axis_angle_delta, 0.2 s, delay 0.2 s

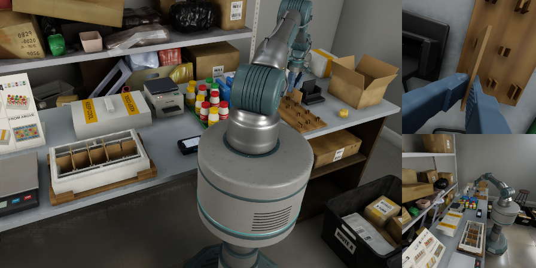R 587 -464 74, 0 0 -100, -17 98 0, 3. Base. Camera -651 340 790, 79 -21 -58, -25 -97 1

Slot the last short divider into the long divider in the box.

position: -1.1 3.7 8.1; rotation: 0.65 0.76 -0.01 0.3; gripper: 0.0
base: 0.0 0.0 0.0
